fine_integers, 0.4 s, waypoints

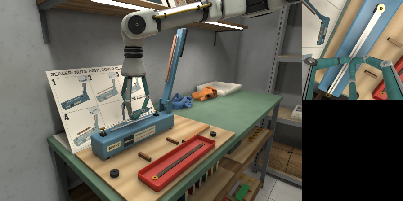R 639 -212 110, 1 2 -100, -100 6 -1, 1, tips 0 -12 198, 4 2 199, -4 2 198. Camera 198 204 342, 63 -73 -28, -76 -65 0
63916,-21213,10968,-21329,22739,129,115,0,-1217,19763,391,185,19856,-395,200,19825

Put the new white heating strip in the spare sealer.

63849,-21264,9764,-21382,22781,213,351,0,-549,19556,-873,-535,19315,786,-432,19326
